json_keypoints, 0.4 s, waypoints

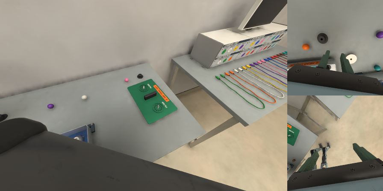R 408 -403 1151, 0 0 -100, 0 -100 0, 110. L 218 735 906, 0 0 -100, 24 -97 0, 35. Base. Camera 192 18 1288, 61 16 -78, 25 -97 0
{"right": {"points": [408.1, -402.6, 1270.7, 408.2, -337.6, 1150.7, 408.2, -467.6, 1150.7]}, "left": {"points": [217.9, 734.6, 1025.8, 224.5, 708.0, 905.8, 211.4, 761.3, 905.8]}, "base": [0.0, 0.0, 0.000]}

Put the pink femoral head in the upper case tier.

{"right": {"points": [409.5, -402.3, 1270.3, 409.5, -337.3, 1150.3, 409.5, -467.3, 1150.3]}, "left": {"points": [317.9, 630.9, 1025.4, 324.5, 604.0, 905.5, 311.5, 657.3, 905.3]}}
